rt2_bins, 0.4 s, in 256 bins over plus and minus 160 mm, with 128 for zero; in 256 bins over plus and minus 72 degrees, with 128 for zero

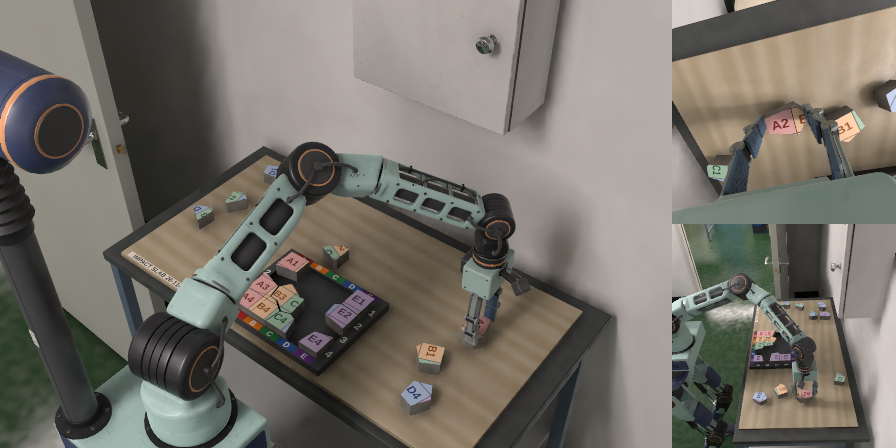R 604 -203 892, 1 0 -100, -100 -5 -1, 66. Base. Camera -397 -698 2094, 57 50 -65, 64 -77 -3

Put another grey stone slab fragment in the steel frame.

0 118 165 154 128 128 145 147 128 128 128
